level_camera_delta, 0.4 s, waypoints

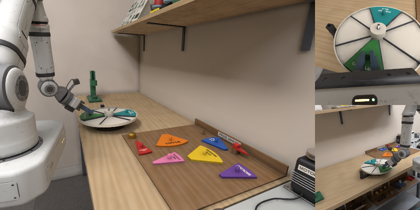R -333 290 909, 56 63 53, 68 0 -73, 11. Camera 374, 1 26 97, 100 -3 0

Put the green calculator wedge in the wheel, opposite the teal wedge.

R498503500501500497489
